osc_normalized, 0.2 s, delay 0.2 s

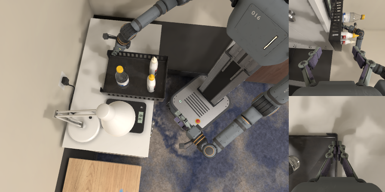R 481 -482 999, 31 -29 -91, -71 -70 -2, 3. L 452 18 1012, 2 -99 -14, 0 -14 99, 92. Camera 721 95 2077, -19 -23 -95, -78 62 0

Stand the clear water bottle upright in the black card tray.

[-0.033, -0.160, -0.001, 0.001, -0.001, -0.017, 1.00, -0.001, -0.003, 0.000, 0.000, 0.000, 0.000, -0.74]
